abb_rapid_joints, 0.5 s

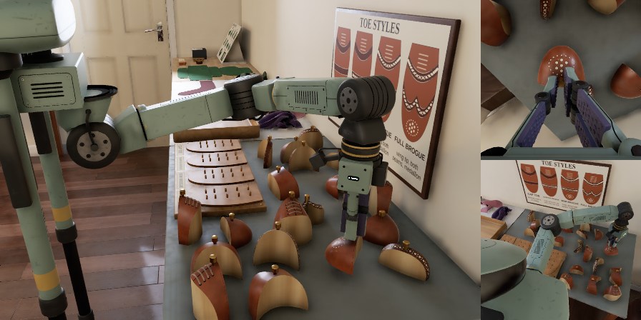R joints -5 100 81 83 81 100 142, 679 -348 903, 0 0 -100, 66 75 0, 9. Torso joints 594. Base. Camera 309 -907 1312, 25 89 -39, 96 -28 -1
MoveAbsJ [-4.6,99.8,80.7,82.9,81.4,100.2,141.7], vmax, fine, tool0;
g_MoveTo 8.9;
Set_torso [593.6];
Set_base [0.0,0.0,0.0];

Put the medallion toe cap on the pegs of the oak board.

MoveAbsJ [-8.2,108.4,73.0,81.8,73.6,108.8,140.1], vmax, fine, tool0;
g_MoveTo 0.0;
